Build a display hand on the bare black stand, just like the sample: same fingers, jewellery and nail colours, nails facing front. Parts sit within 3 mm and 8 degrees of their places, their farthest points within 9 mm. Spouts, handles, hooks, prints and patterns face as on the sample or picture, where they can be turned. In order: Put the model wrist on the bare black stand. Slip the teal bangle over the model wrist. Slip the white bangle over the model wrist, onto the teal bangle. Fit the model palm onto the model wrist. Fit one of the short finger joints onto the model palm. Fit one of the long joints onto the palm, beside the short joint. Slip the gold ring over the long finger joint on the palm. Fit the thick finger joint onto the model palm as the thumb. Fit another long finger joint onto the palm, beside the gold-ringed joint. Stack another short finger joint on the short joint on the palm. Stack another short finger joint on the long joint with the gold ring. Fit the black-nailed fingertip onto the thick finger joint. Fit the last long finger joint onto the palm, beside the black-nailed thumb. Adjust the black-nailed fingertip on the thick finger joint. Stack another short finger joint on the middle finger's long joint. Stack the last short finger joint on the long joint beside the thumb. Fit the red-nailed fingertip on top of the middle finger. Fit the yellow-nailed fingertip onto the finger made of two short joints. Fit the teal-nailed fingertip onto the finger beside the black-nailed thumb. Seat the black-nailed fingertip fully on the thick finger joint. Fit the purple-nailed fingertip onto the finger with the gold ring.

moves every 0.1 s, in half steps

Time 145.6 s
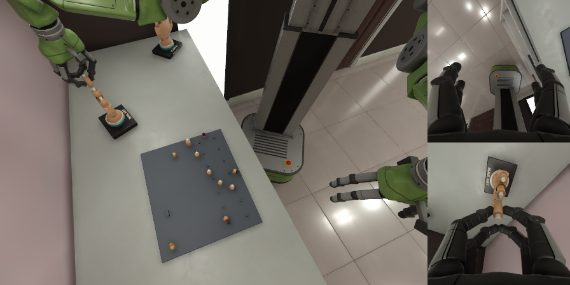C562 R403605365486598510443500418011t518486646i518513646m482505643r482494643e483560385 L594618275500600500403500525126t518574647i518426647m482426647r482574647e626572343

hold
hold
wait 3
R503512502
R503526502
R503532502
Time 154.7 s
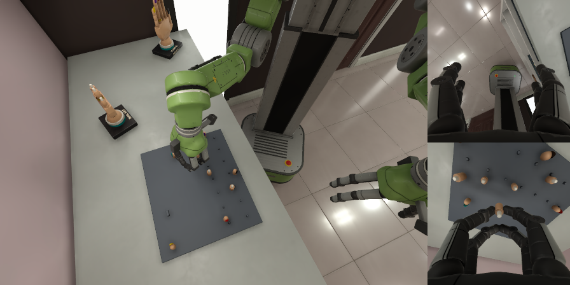C562 R483630307490599490574500433010t518488647i518514647m482506643r482495643e530588377 L594618275500600500403500525126t518574647i518426647m482426647r482574647e626572343

R426458549503462499500
R426458549503462499500
R426460549503460499500
R425460548503460499500
R424462550501462498500
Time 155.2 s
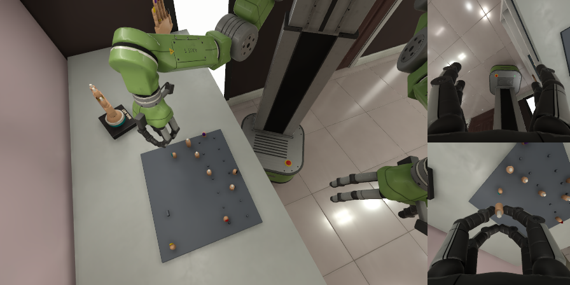C562 R463619320496599489593500463010t518488647i518514647m482506643r482495643e519583378 L594618275500600500403500525126t518574647i518426647m482426647r482574647e626572343

R425462551500462500500
R425462551499462502500
R425462551499460502500
R425462551498460499500
R425464551498462499500
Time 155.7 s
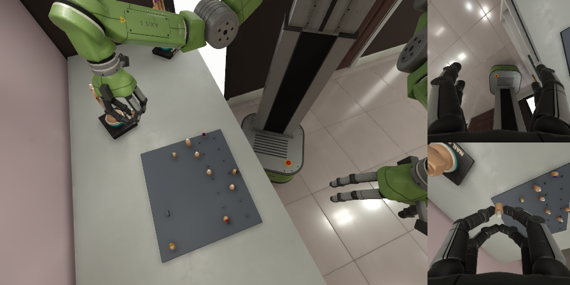C562 R443610333501599487600498497010t518488647i518514647m482506643r482495643e505575380 L594618275500600500403500525126t518574647i518426647m482426647r482574647e626572343

R424466550497462501500
R425468551497462501500
R425468551496462502500
R426470549496462502500
R432476548496466502500
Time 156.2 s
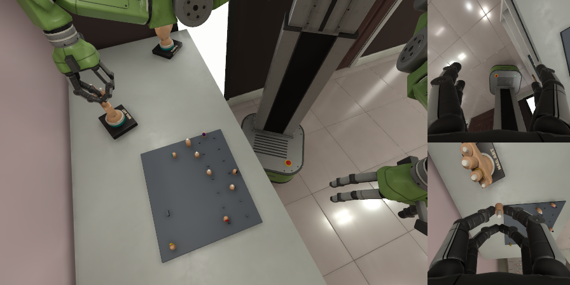C562 R422603346506599485595499532010t518488647i518514647m482506643r482495643e489561384 L594618275500600500403500525126t518574647i518426647m482426647r482574647e626572343

R446488540498472503500
R463500527499482502500
R483506513499490502500
R498506503
R505504503
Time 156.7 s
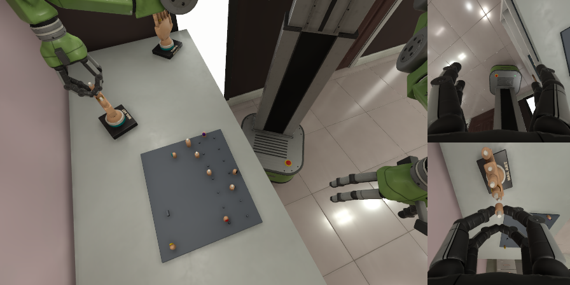C562 R415604351508599485590500543010t518488647i518514647m482506643r482495643e482555386 L594618275500600500403500525126t518574647i518426647m482426647r482574647e626572343

hold
R503498502
hold
hold
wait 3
R506496501
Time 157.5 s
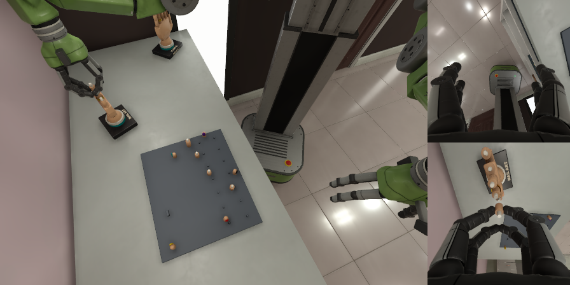C562 R415604351507599485590500543010t518488647i518514647m482506643r482495643e483555386 L594618275500600500403500525126t518574647i518426647m482426647r482574647e626572343

hold
hold
R503496502
hold
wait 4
R504512500
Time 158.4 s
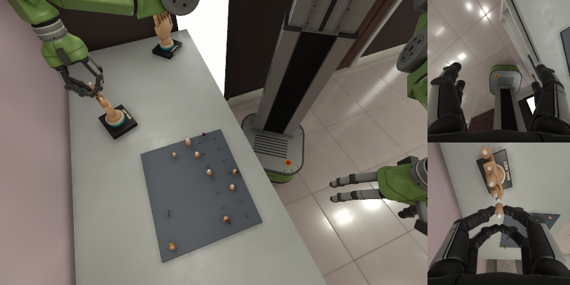C562 R415604351507599485590500543010t518488647i518514647m482506643r482495643e483555386 L594618275500600500403500525126t518574647i518426647m482426647r482574647e626572343

R503526499501500498500
R503532499
R503530499
R504528500
R503524502
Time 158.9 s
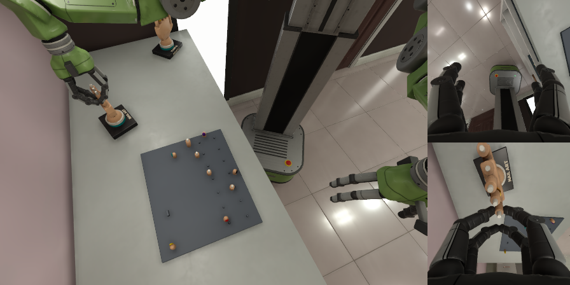C562 R415612350508599485590499543010t518488647i518514647m482506643r482495643e483557386 L594618275500600500403500525126t518574647i518426647m482426647r482574647e626572343

R503518502
R503512502502500501500
R503506502
hold
R503506502
hold
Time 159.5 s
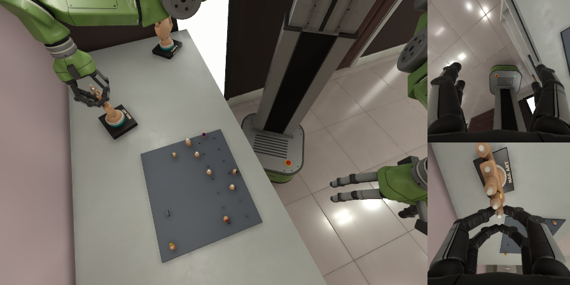C562 R415614350507599486590499543009t518489646i518514647m482506643r482495643e483557385 L594618275500600500403500525126t518574647i518426647m482426647r482574647e626572343

Rt500509496i500486494m500494497r500506497
R505504503t500503499i500495498m500498499r500502499
Rt500499500i500501500m500501500r500499500
R503502502t500499500i500501500m500501500r500499500
R503500502t500498500i500502500m500502500r500498500
R503494502t500498500i500502500m500502500r500498500
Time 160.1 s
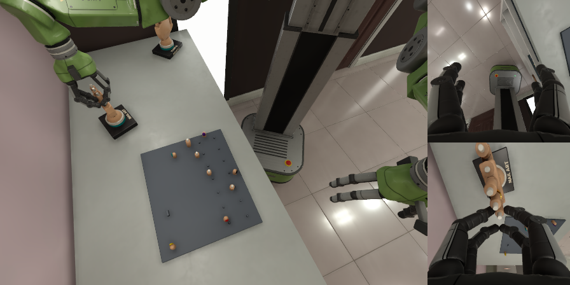C562 R415614350508599486590499543014t518486647i518516647m482508644r482493644e483558385 L594618275500600500403500525126t518574647i518426647m482426647r482574647e626572343

R505490503t500494500i500505500m500506501r500493501
R505476503t500493500i500506500m500509502r500490502
R506460501i500504500m500510502r500490502
R514446497500498500500r500492502
R528448491500494500500m500505501
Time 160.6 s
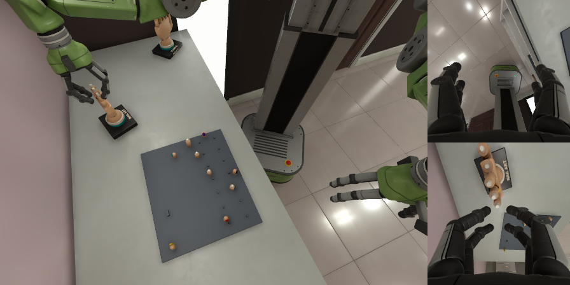C562 R417606349508599486590499544027t518479647i518522647m482519646r482481646e484557385 L594618275500600500403500525126t518574647i518426647m482426647r482574647e626572343

R559476479500488500500m500503501r500497501
R587510468500484500500
R602532461500482500500e566562490
R602538461499482497500r500499500e565558492
R599542463499482497500e564552494
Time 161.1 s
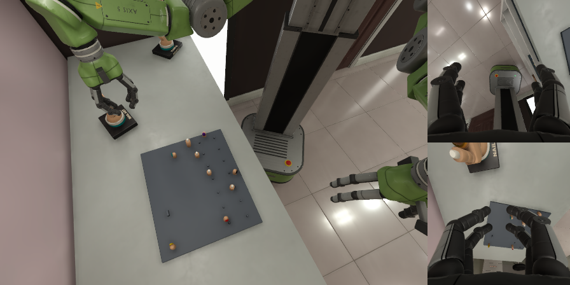C562 R439611340509599487583500556027t518479647i518522647m482521646r482479647e498568383 L594618274500600500403500525126t518574647i518426647m482426647r482574647e626572343

R596544464501482498500e563546496
R598546465500482500500e564544498
R599544463498482499500e561540499
R597542462498482499500e558536500
R597544462499482497500e552536498 Le499498497
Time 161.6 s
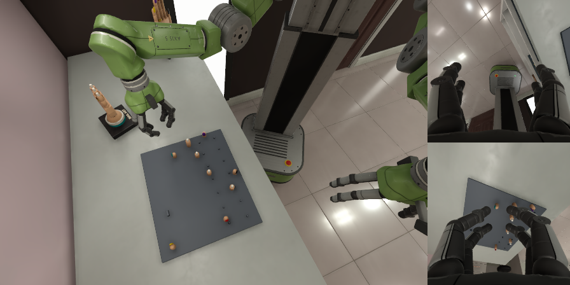C562 R464623330511599488572500569027t518479647i518522647m482521646r482479647e515580383 L594618275500600500403500525126t518574647i518426647m482426647r482574647e626572343

R596546464499482497500
R593546465498482499500
R590544465498482499500
R587544468498484499500
R565542476498488499500
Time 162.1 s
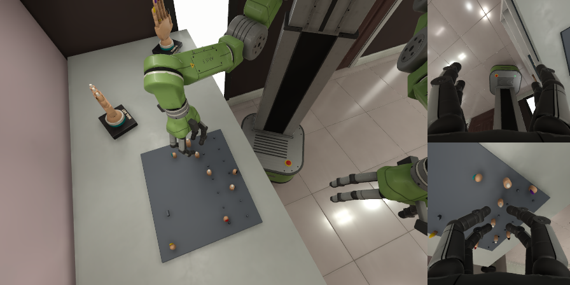C562 R488635321514599490561500579027t518479647i518522647m482521646r482479647e528588384 L594618275500600500403500525126t518574647i518426647m482426647r482574647e626571343

R541536485498490499500
R520524493
R507514500
hold
hold
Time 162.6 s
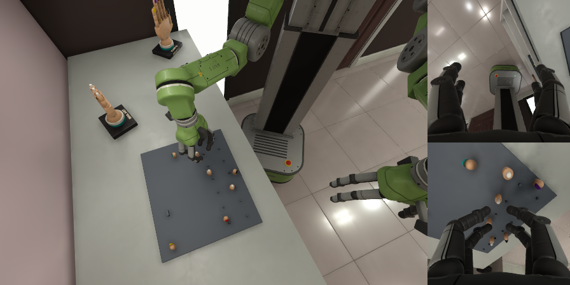C562 R491640319515598490558500581027t518479647i518522647m482521646r482479647e530590385 L594618275500600500403500525126t518574647i518426647m482426647r482574647e626571343

hold
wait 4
R499500502
hold
hold
hold
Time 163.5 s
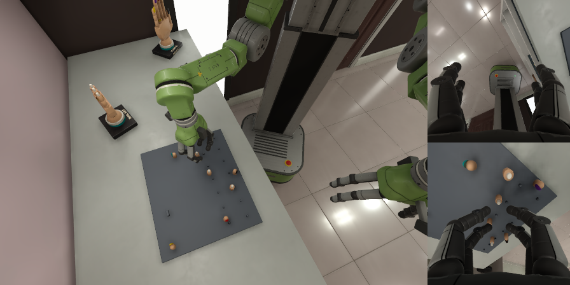C562 R491640319515598490558500581027t518479647i518522647m482521646r482479647e530590385 L594618275500600500403500525126t518574647i518426647m482426647r482574647e626571343

R502516501
R502536501501500503500
R503546502
R503546502
R502532501
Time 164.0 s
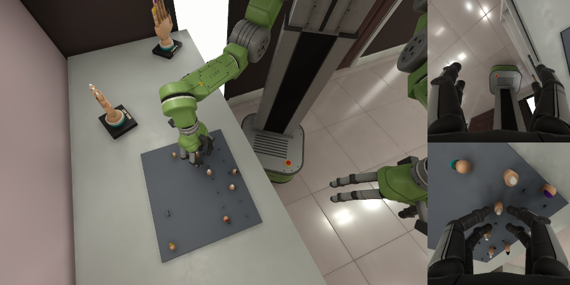C562 R491650319514599490558500581027t518479647i518522647m482521646r482479647e531591386 L594618275500600500403500525126t518574647i518426647m482426647r482574647e626571343

R502516501
hold
hold
hold
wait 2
Rt500506500i500494500m500495500r500505500
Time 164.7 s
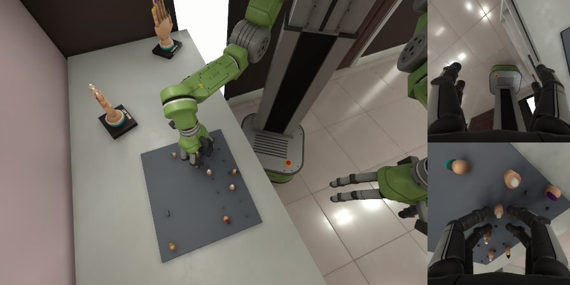C562 R491652319513599490558500581027t518479647i518521647m482521646r482479647e531592386 L594618275500600500403500525126t518574647i518426647m482426647r482574647e626571343

R503498502t500510500i500489500m500490500r500510500
Rt500504499i500494499m500495499r500505499
Rt500501500i500498500m500499500r500501500
Rt500501500i500499500m500497500r500504500
Rt500505499i500493498m500495499r500506499
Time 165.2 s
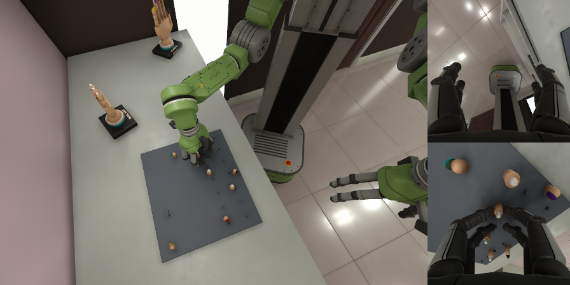C562 R491652319513599490558500581014t518485647i518515647m482514646r482486647e531592386 L594618275500600500403500525126t518574647i518426647m482426647r482574647e626571343

Rt500509497i500487495m500488496r500512496
R501494503t500512495i500482492m500485493r500515493
R498476503
R491456507t500512495i500483493m500491496
R466438517
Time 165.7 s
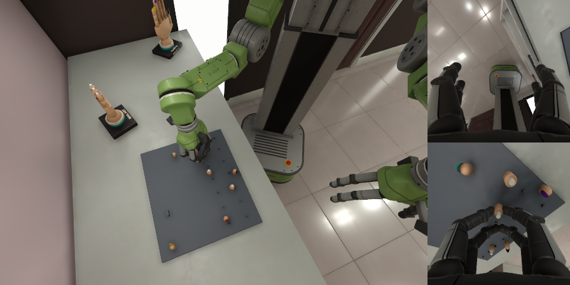C562 R490645320513599490558500581010t518487646i518513646m482506643r482494643e531591386 L594618275500600500403500525126t518574647i518426647m482426647r482574647e626571343

R442426531
R425424537
R421430539501498498500
R417434542
R415434540
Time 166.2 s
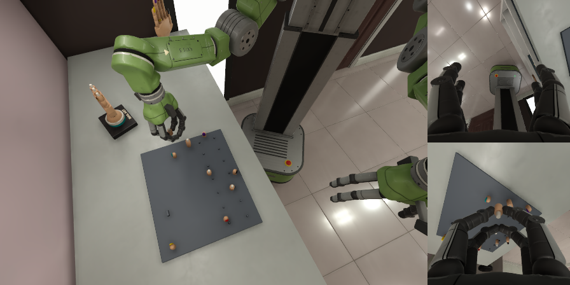C562 R469627330514598490558500582010t518487646i518513646m482506643r482494643e520584384 L594618275500600500403500525126t518574647i518426647m482426647r482574647e626571343

R415436540
R414438542
R414440542
R414440542
R413442544501498503500e439428501 Le499502497
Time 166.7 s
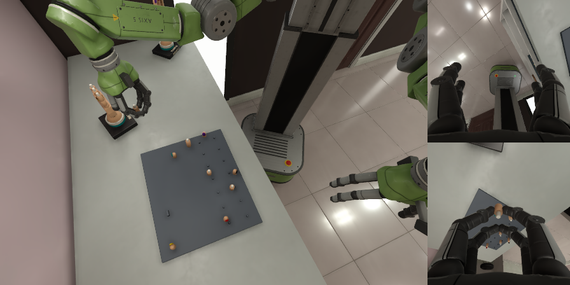C562 R446612340515598490558500582010t518487646i518513646m482506643r482494643e504570383 L594618275500600500403500525126t518574647i518426647m482426647r482574647e626572343

R413444544
R413444544
R413446544
R413448541
R418456540
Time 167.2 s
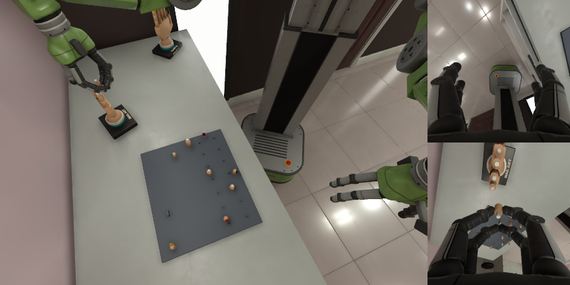C562 R422598351515598490557500582010t518487646i518513646m482506643r482494643e486551385 L594618275500600500403500525126t518574647i518426647m482426647r482574647e626572343

R436474534
R455490525
R481502512
R498506503
hold
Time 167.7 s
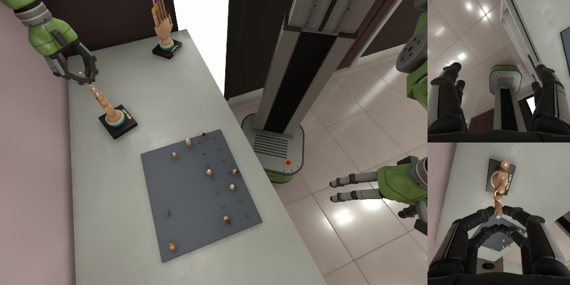C562 R413597356514599490557500582010t518487646i518513646m482506643r482494643e478543386 L594618275500600500403500525126t518574647i518426647m482426647r482574647e626572343

R504500500
hold
hold
hold
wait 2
R508496502
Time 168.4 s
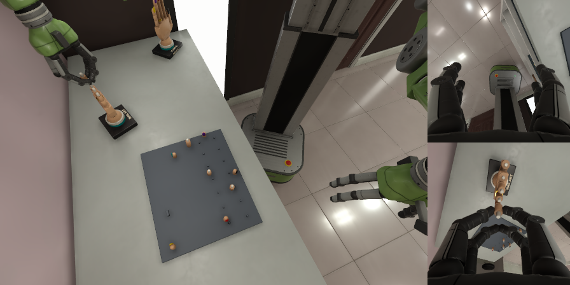C562 R413598355514599490557500582010t518487646i518513646m482506643r482494643e478544386 L594618275500600500403500525126t518574647i518426647m482426647r482574647e626572343

hold
hold
hold
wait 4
R505512503
R505526503497500501500
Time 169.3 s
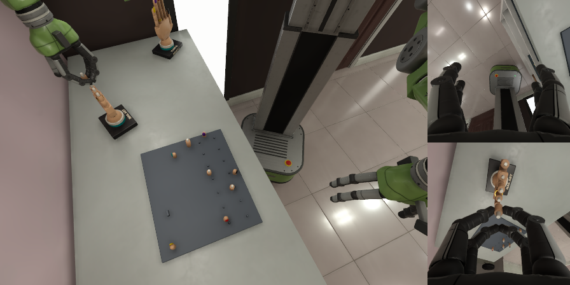C562 R414598356514599490557500582010t518487646i518513646m482506643r482494643e478545386 L594618275500600500403500525126t518574647i518426647m482426647r482574647e626572343

R504532505
R502528504
R503526502
R504522500
R506516501
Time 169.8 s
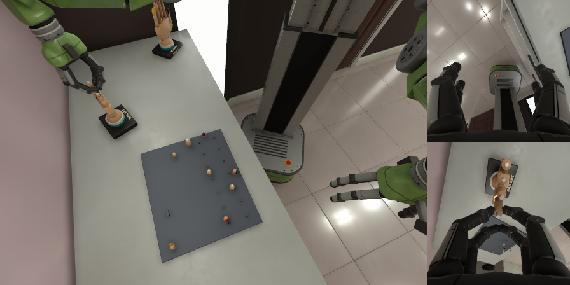C562 R414606356514598489557501582010t518487646i518513646m482506643r482494643e479549387 L594618275500600500403500525126t518574647i518426647m482426647r482574647e626572343

R505512503
R503510502
R503506502
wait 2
Rt500506498i500492497m500496498r500504498
R505502503t500499500i500499500m500499500r500501500
